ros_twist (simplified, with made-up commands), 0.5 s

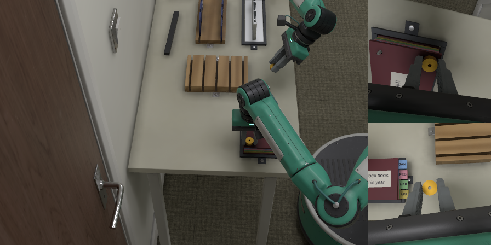R 455 -42 142, 57 7 -82, 13 -99 0, 23. L 533 192 55, 0 -1 -100, 100 2 0, 24. Base. Camera 606 1166 1345, 8 -62 -78, -100 -6 -5

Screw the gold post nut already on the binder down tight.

right_twist: {linear: {x: 0.000, y: 0.000, z: 0.000}, angular: {x: 0.00, y: 0.00, z: 0.00}}
right_gripper: {position: 0.015}
left_twist: {linear: {x: -0.001, y: 0.001, z: -0.003}, angular: {x: 0.01, y: -0.01, z: -2.07}}
left_gripper: {position: 0.015}
cmd_vel: {linear: {x: 0.000, y: 0.000}, angular: {z: 0.000}}
